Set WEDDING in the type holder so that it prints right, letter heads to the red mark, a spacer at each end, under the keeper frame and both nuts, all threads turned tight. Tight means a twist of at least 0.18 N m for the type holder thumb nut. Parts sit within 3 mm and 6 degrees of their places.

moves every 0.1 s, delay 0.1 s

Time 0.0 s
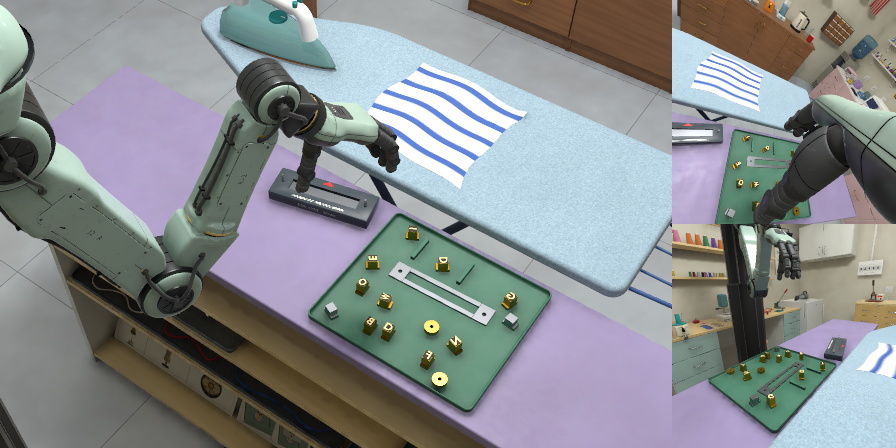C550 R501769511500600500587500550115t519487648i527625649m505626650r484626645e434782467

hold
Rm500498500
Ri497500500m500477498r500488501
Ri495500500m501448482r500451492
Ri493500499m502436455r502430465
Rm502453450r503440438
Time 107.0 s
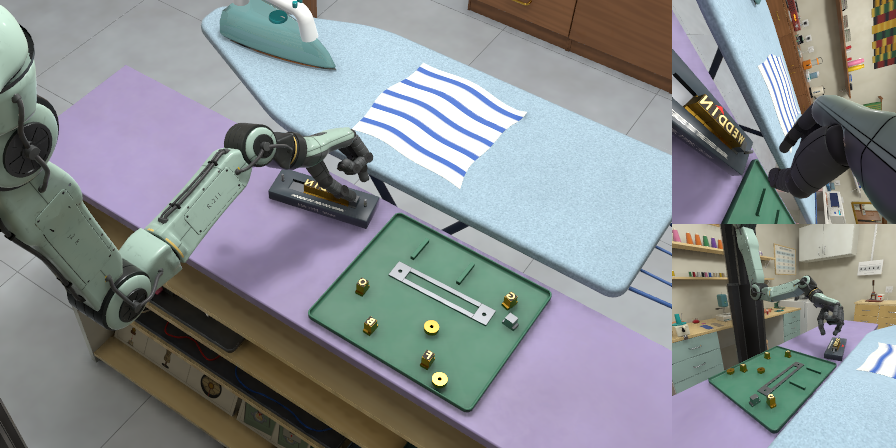C550 R512823549557580482551483584015t520532648i520580650m508552589r487548580e415787464

R545498470500507497500
R545499470499508499500
R545500470499508499500
R546502470499508500500
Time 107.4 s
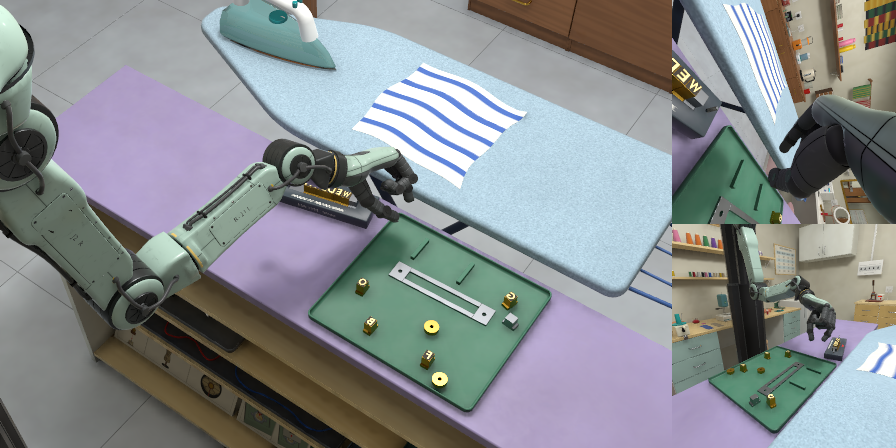C550 R532822535557578475560481578015t520532648i520580650m508552589r487548580e422785465

R546504470498508501500
R546505471498508502500
R545508471498509503500
R545510471498509505500
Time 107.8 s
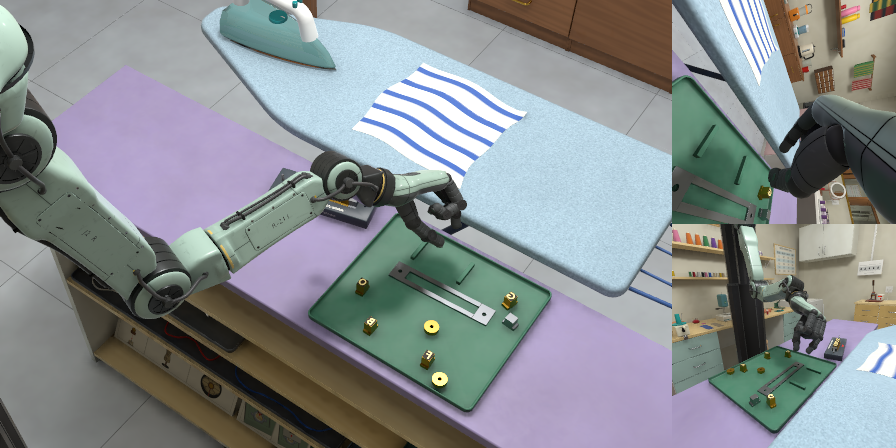C550 R552824521551579467569485570015t520532648i520580650m508552589r487548580e435781468

R546511472497509506500
R542513474497508506500
R534515479498507505500
R523518486499505503500
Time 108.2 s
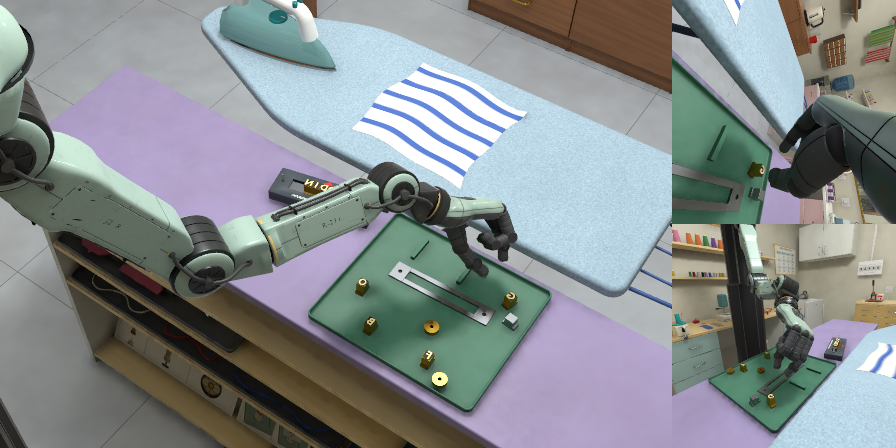C550 R571830507539582458579494561015t520532648i520580650m508552589r487548580e452772472

R510521494
R501517500
R499508501
R499502501
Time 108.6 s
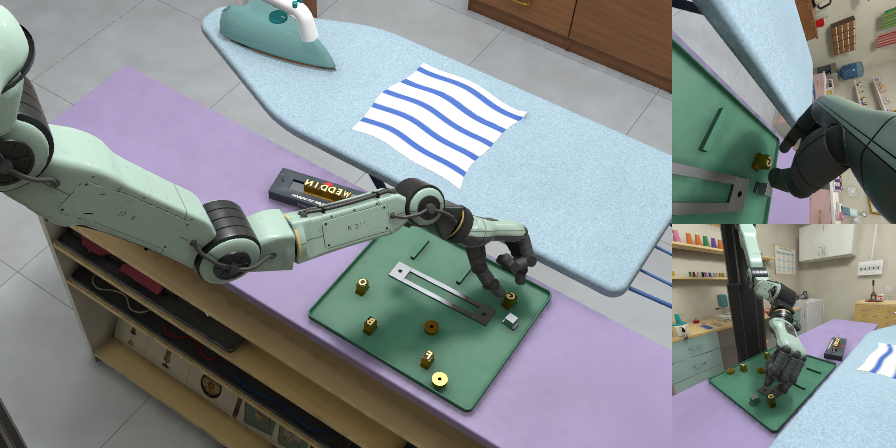C550 R575837505536582456581496558015t520532648i520580650m508552589r487548580e456769473

hold
hold
R501507499
R502513497
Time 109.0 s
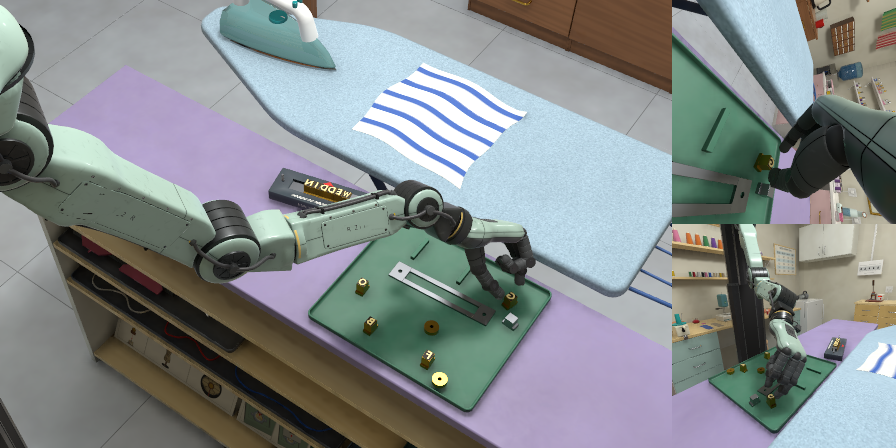C550 R575838505536582456581496559015t520532648i520580650m508552589r487548580e457769473

R503514495
R503512496
R502507498
hold
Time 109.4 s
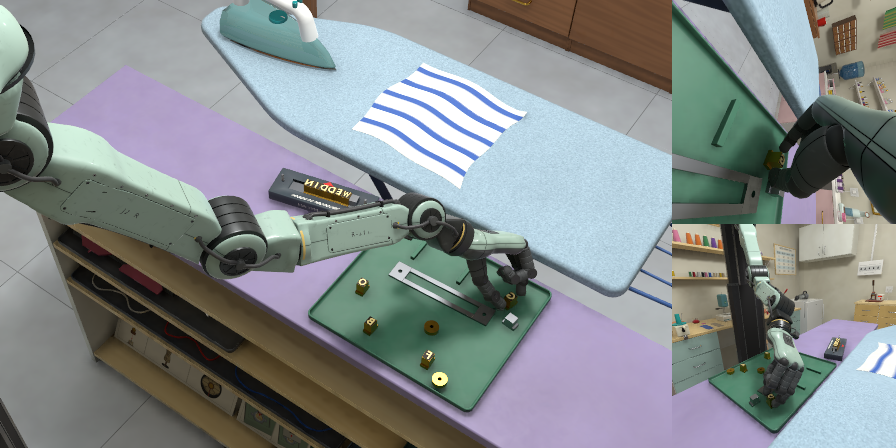C550 R576844503536582456581496558015t520532648i520580650m508552589r487548580e459767474

hold
Ri500498500
Rt500503500i501495500
hold
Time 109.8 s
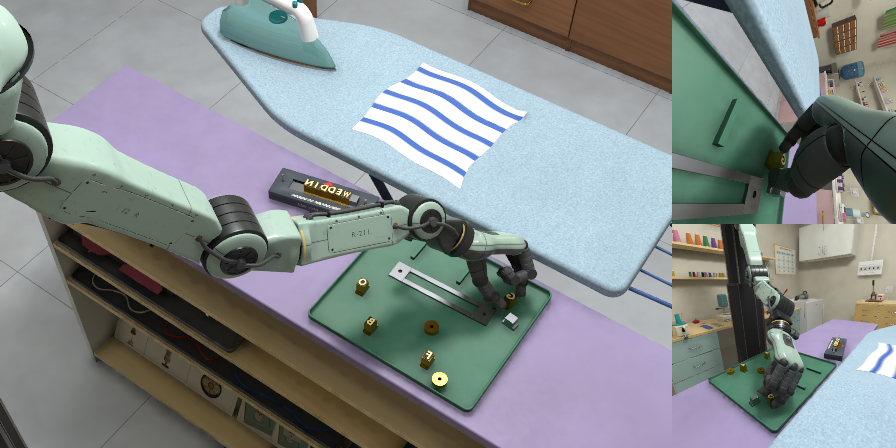C550 R576843503536582456581496559013t520533648i521578650m508552589r487548580e459767474

Rt500504500i501495500
Rt500503500i500495500
Rt500503500i500495500
Rt500503500i499500500
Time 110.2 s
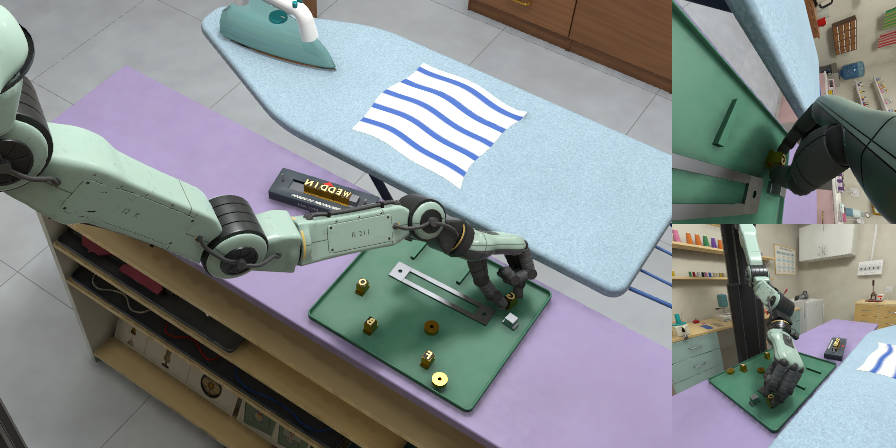C550 R576843503536582456581496559006t520537648i521572650m508552589r487548580e459767474

Rt500503501i500501500
Rt500503499i501495498
Rt501509497i502487496m500500497r500500497
Rt501516494i503481493m500500496r500500496
Rt502518494i503482494
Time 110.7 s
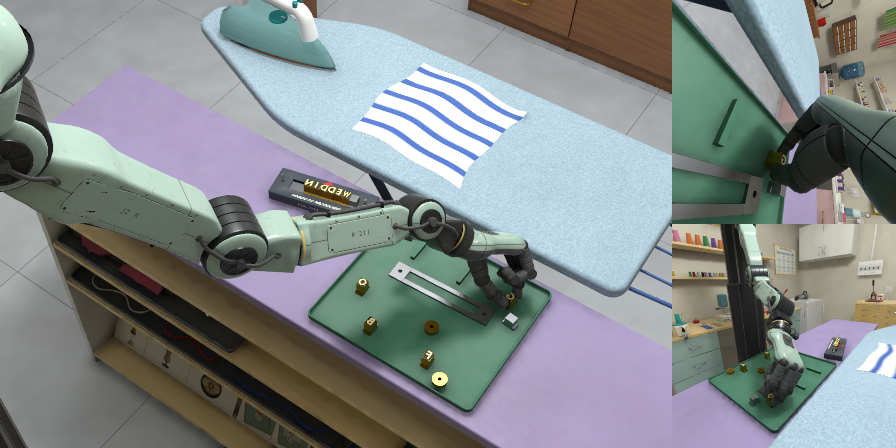C550 R576844503536582456581496559004t520538648i521570650m508552588r487548578e459767474

Rm500500496r500500497
Rm500500496r500500497
Rm500500496r500500497
Rm500500496r500501497
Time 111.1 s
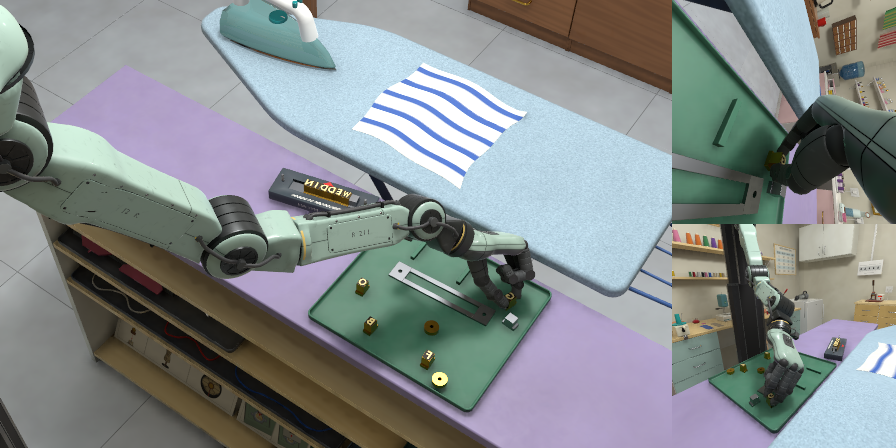C550 R576843503536582456581496559003t520539648i522570650m508552583r487548574e459767474

Rm500500496r500501497
R500498500
R500488500m500501497r500501497
R499477501
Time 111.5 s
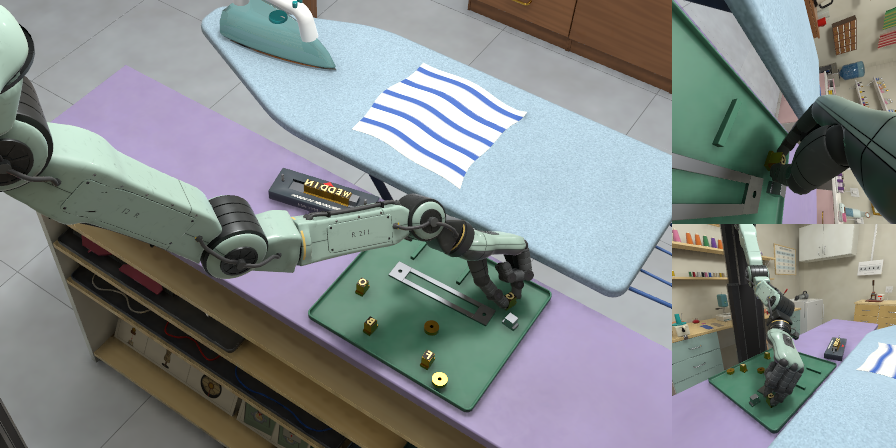C550 R576843503536582456581496559003t520539648i522570650m508552578r487549570e458768473

R493471503501499499500
R486470507503497498500m500501499r500502499
R475477514507494495500
R466484520510492492500
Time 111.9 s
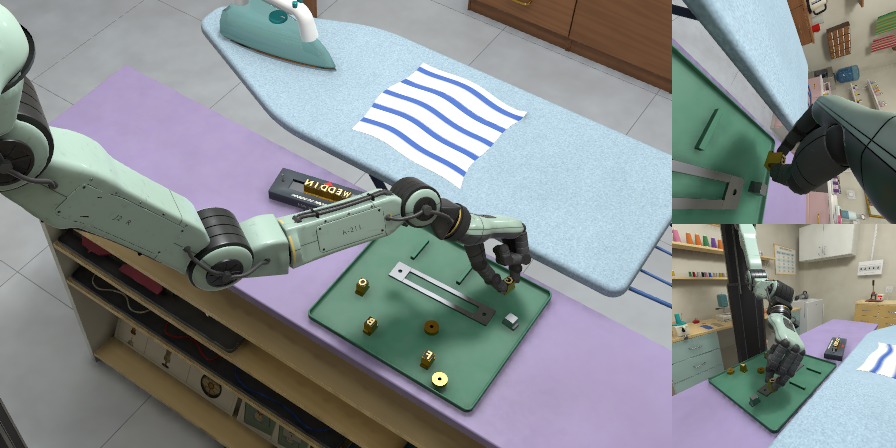C550 R572830506540583461579491561004t520539648i522570650m508554576r487551568e448775469

R459489523510491491500
R457488525510490491500
R455490527510490492500
R455492528509491494500
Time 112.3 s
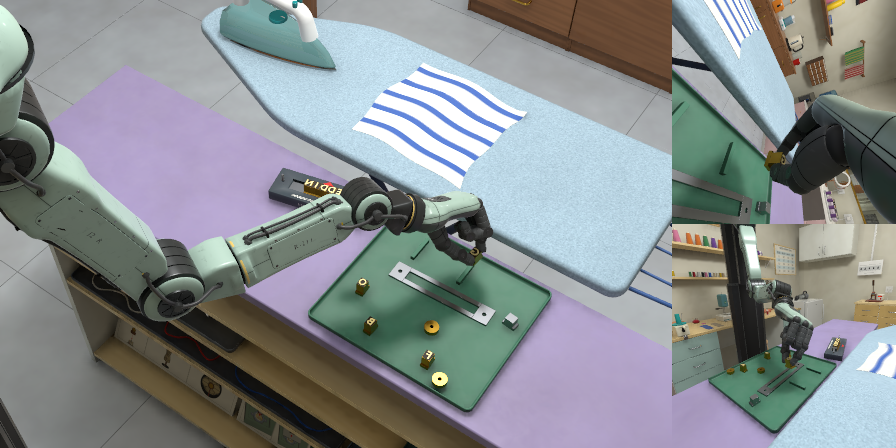C550 R555824517555581480567471569004t520539648i522570650m508554576r487552568e428784462

R455495528507491496500
R455496529506491497500
R455498530505492498500
R455499530503493500500
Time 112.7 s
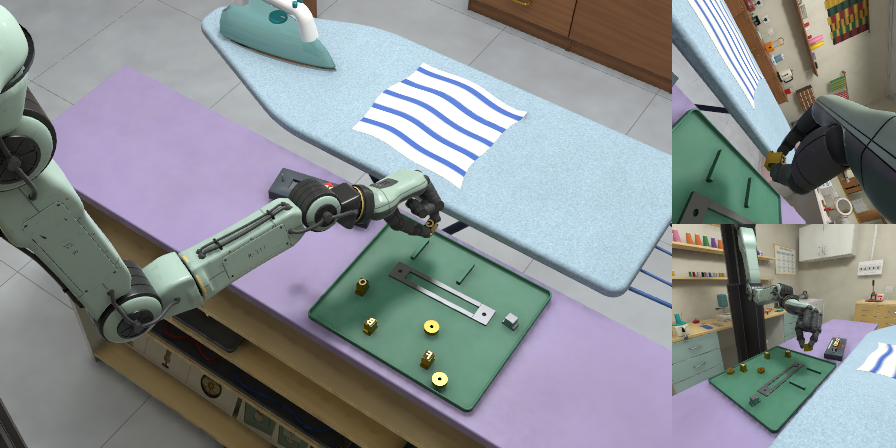C550 R535822531562578496555460573004t520539648i522570650m508554576r487552568e415788457

R454500530502493501500
R455501531501493501500
R455503531499494501500
R455503531497495502500
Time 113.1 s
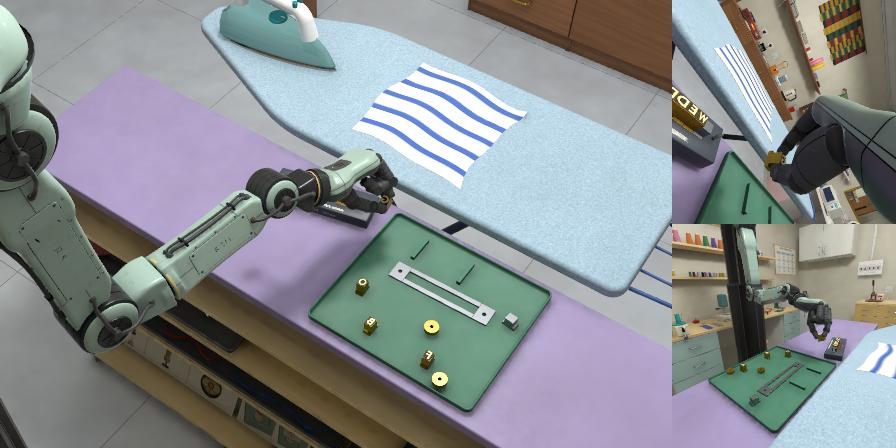C550 R516822545562579504548459578004t520539648i522570650m508554576r487552568e408788455

R455503531494495502500
R456504532492496502500
R456505533489497503500
R456505533487498504500
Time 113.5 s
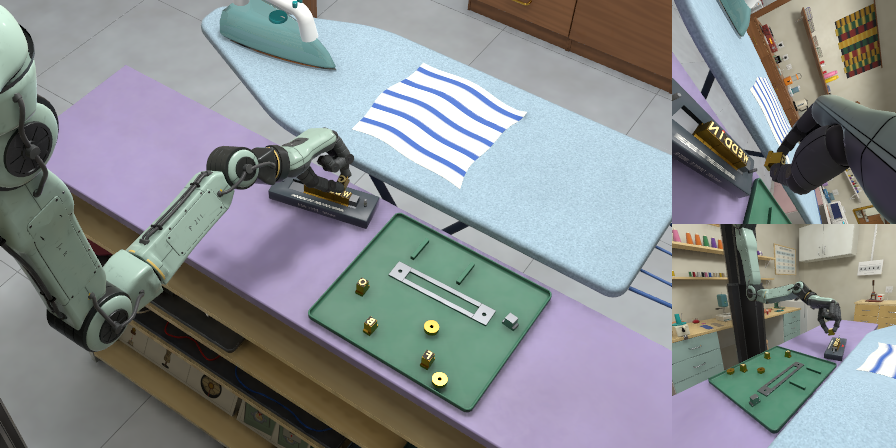C550 R496823559560580499544469584004t520539648i522570650m508554576r487552568e408788459

R461507529489498504500
R468510524491498503500
R480515514494499502500
R492519505
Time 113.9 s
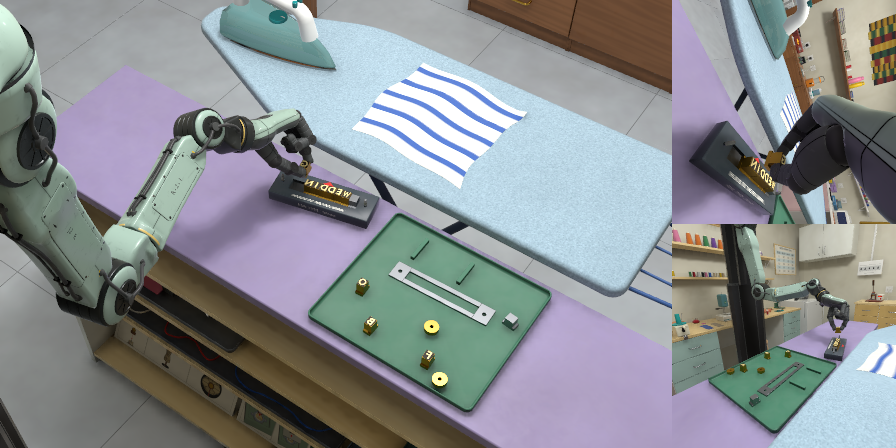C550 R480827570557581488542484589004t520539648i522570650m508554576r487552568e409787468

R499515501499500501500
R500506500
hold
hold
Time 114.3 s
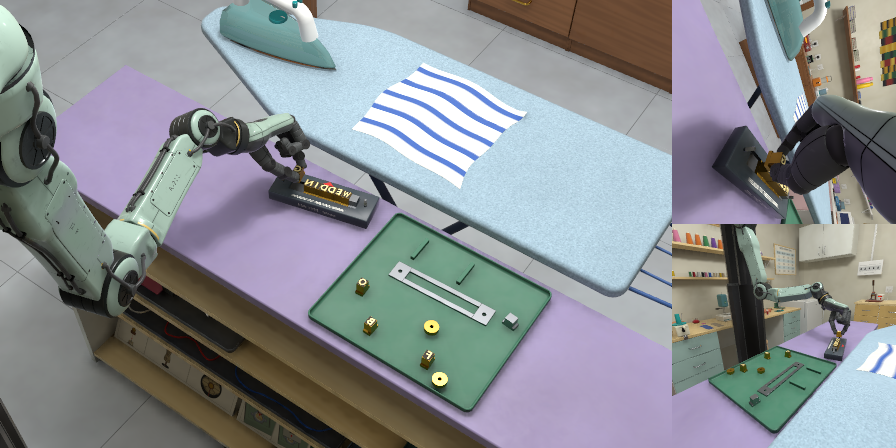C550 R479832571556582486543486589004t520539648i522570650m508554576r487552568e409786468

R500505499502499500500
R501509498503498499500
R502510498
R501508499502499499500
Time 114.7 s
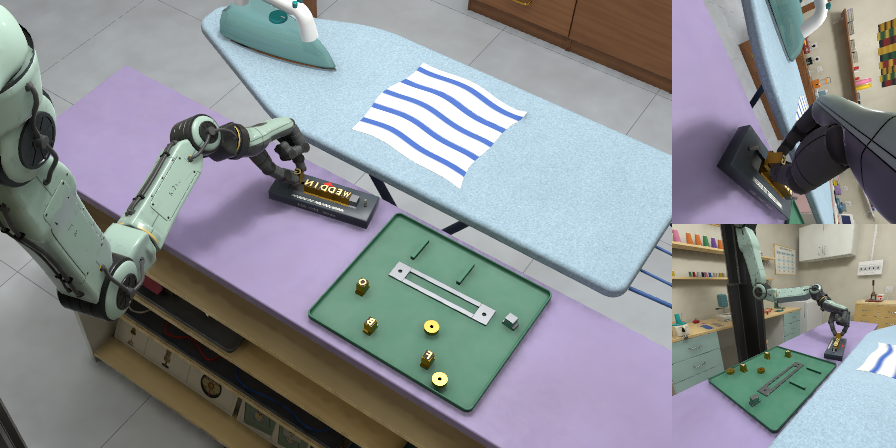C550 R479835570557582489541484590004t520539648i522570650m508554576r487552568e409787467

R501506499
R500505499501500500500t503517495
R500503500
R500503500
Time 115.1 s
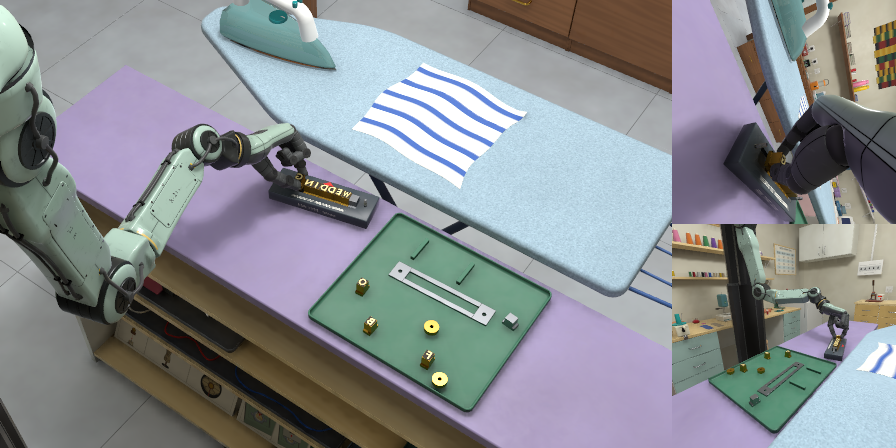C550 R479838570557582491541482589004t520539648i522570650m508554576r487552568e408787466

R500502499
hold
R499500499499500500500
R499500499498500501500
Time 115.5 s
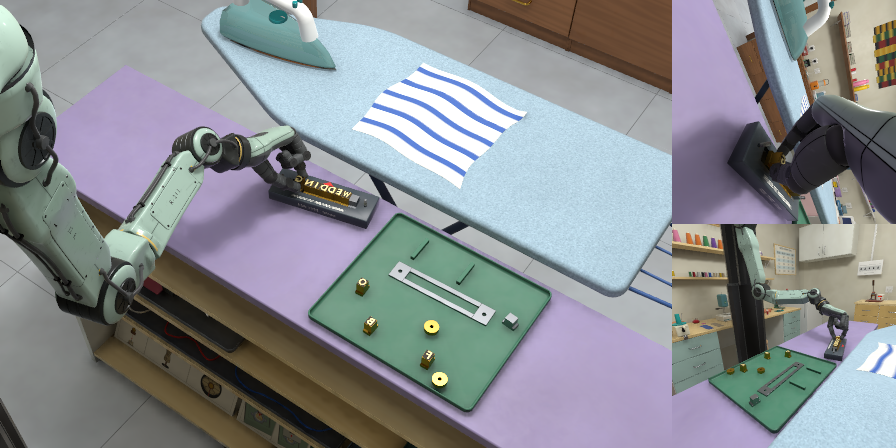C550 R480838570557582491541482590004t520539648i522570650m508554576r487552568e408787466

R500501500496500502500
R501502501494500502500
R502503502494500502500
R502502501496500502500
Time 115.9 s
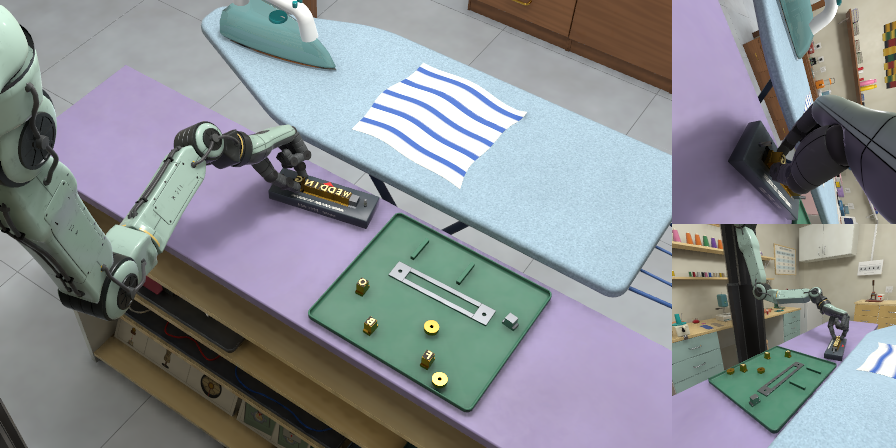C550 R480839570555582485541489591004t520539648i522570650m508554576r487552568e410786469

R503500500498500501500
R503500499
R502501499
hold
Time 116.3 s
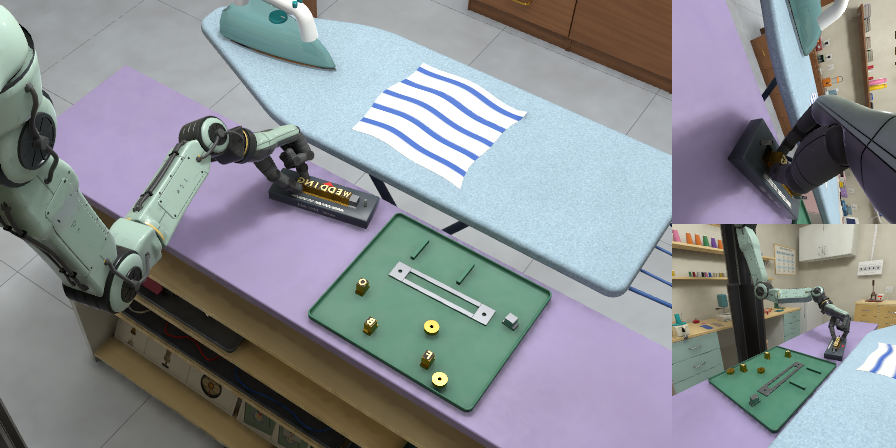C550 R481840570554582483541492591004t521539648i522570650m508554576r487552568e410786470

hold
R501501500t501508498i501491497
Rt501500500i500499500
Rt500499500i500501500
hold
Rt500499500i500501500
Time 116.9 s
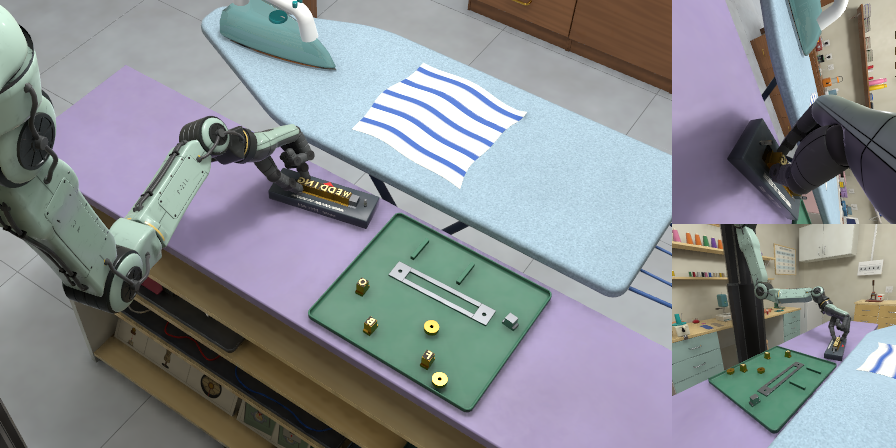C550 R481840570554582483541492591006t520538648i521572650m508554576r487552568e410786470

hold
Rt500494500i499505499m500500501r500500501
Rt500493500i499508499m500501504r500498505
Rt500492501m500498508r500497508
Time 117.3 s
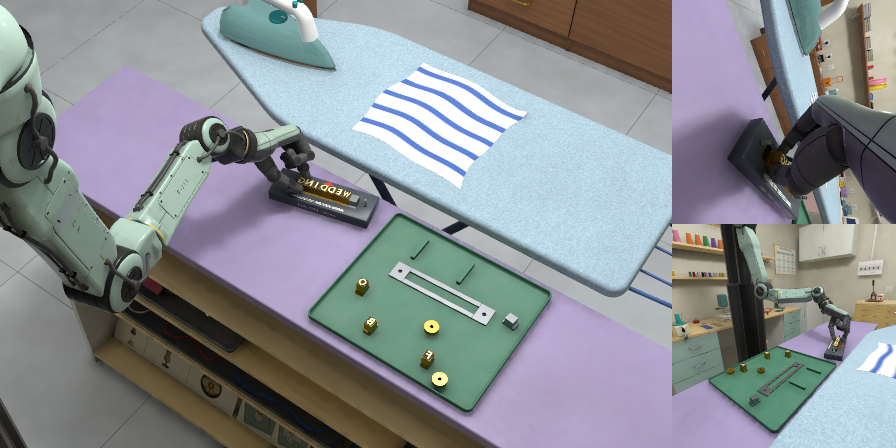C550 R481840570554582483541492591010t520536648i521575650m508554577r487552568e410786470

Rt500493501i499503501m500496507r500497508
R500494500m499499507r500499506
R500482500m499500506r500500504
R503473497502501500500t500501500m500501504
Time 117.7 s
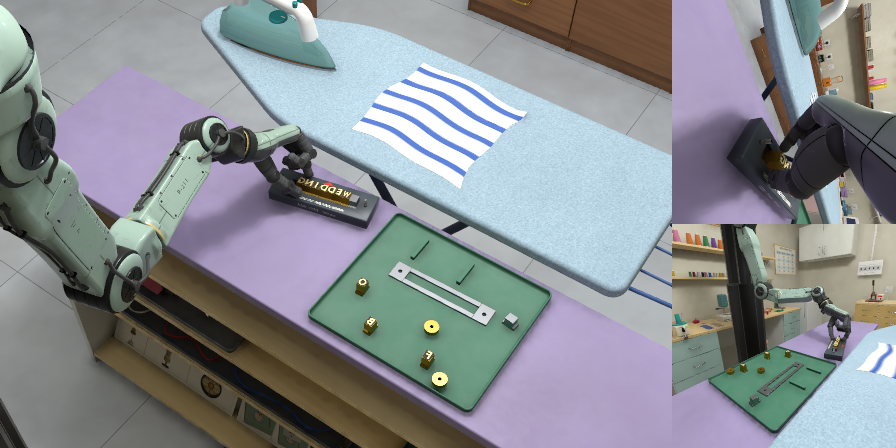C550 R481838570554582483541492591019t519528649i520580650m508552586r487549578e410786470

R508472492506504500500t500504500m500500503r500500501
R515478486510506501500t500505500
R520487480513508501500
R523493478515510501500
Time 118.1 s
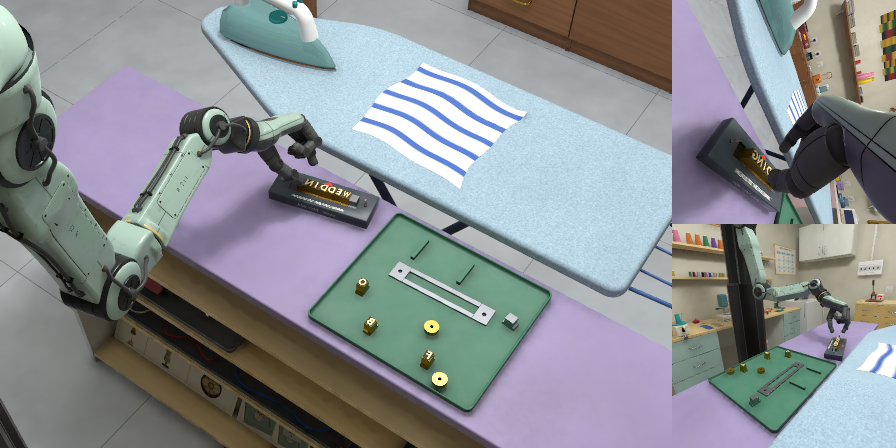C550 R485827566552585489547482586015t519532649i520580650m508552589r487549579e409787464

R523494477515510502500
R523494478515510502500
R524494477515511502500
R524495476515511502500
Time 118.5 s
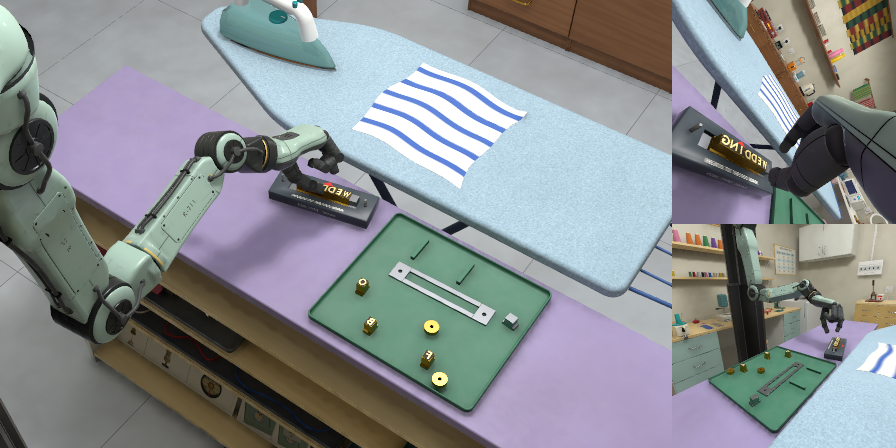C550 R495825556548587501560465572014t519533649i520580650m508552590r487549579e407788456

R525495477514511502500
R526497476513512503500
R527496475513513503500
R527497474512514503500
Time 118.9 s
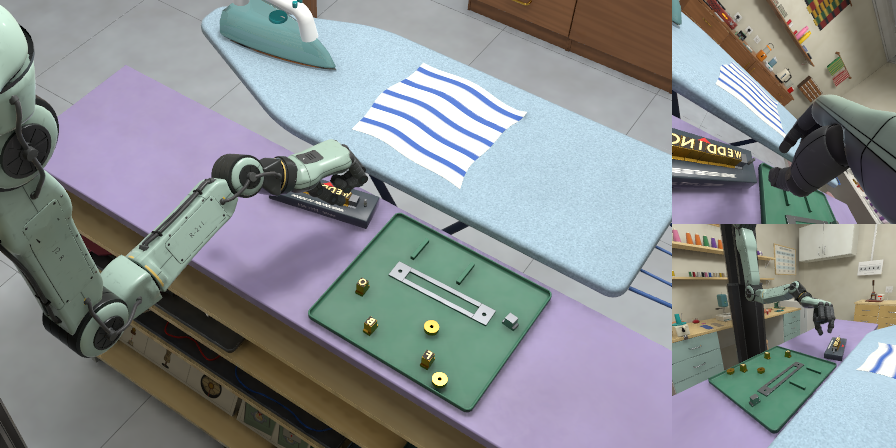C550 R507823546545588512573455551014t519533649i520580650m508552590r487549579e406789453

R527498474511514503500
R528499473511515503500
R529499473510516503500
R529499473509516503500
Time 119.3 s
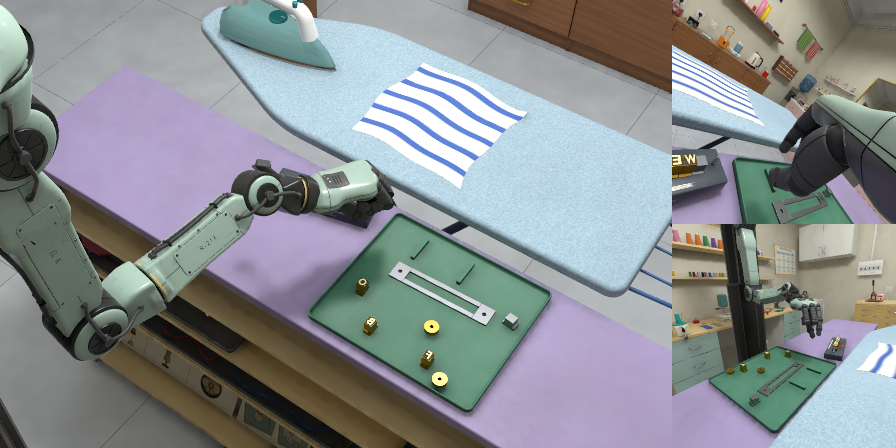C550 R519822534544588519584452525014t519533649i520580650m508552590r487549579e407789453

R530499473508516503500
R530500473508516503500
R530501473508516503500
R529501473509516504500
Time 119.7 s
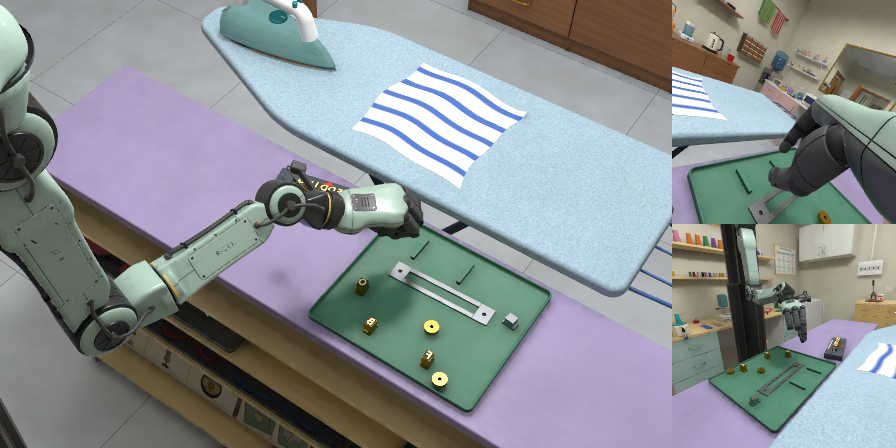C550 R532822522544587520589455498014t519533649i520580650m508552590r487549579e412788455

R529502473509516505500
R529504473509515505500
R529505474509515505500
R528505474509515506500
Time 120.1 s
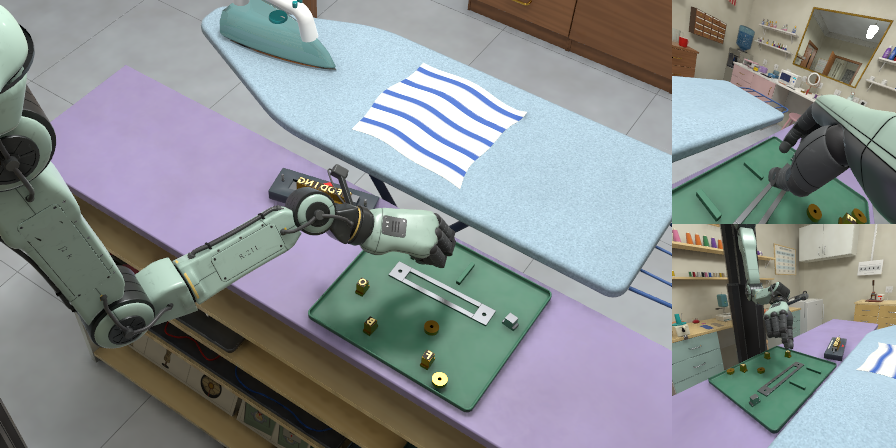C550 R544823510543587523589465471014t519533649i520580650m508552590r487549579e419787458

R528506474510514506500
R527507474510514507500
R527508475510514507500
R527508475510513507500
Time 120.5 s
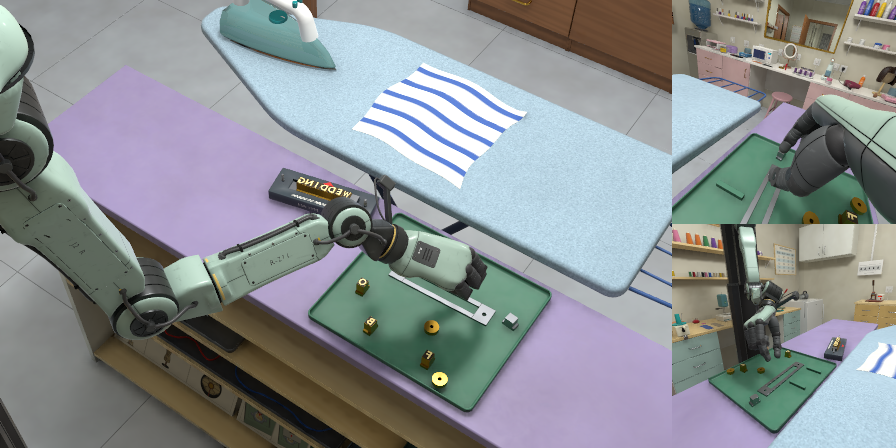C550 R557826498539587529583480447014t519533649i520580650m508552590r487549579e430784460

R527509475510513508500
R525510476509512508500
R521512480507510507500
R514515487505507505500
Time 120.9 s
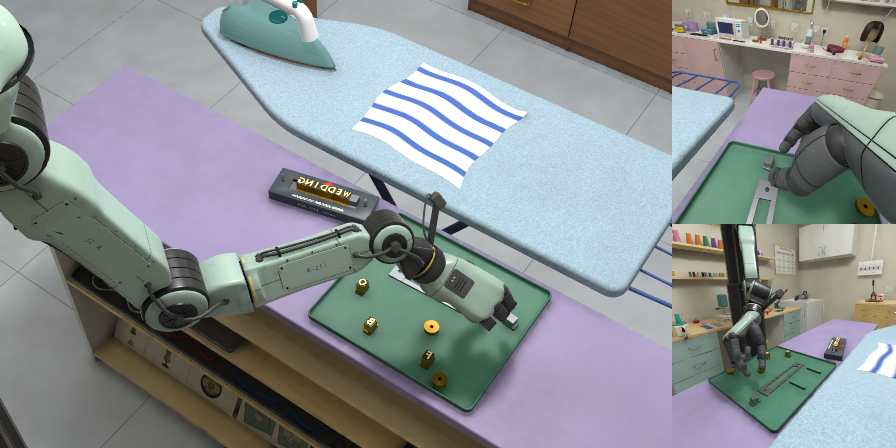C550 R568831488535587535573499431014t519533649i520580650m508552590r487549579e442780460

R506519494
R500517498
R499507500
hold
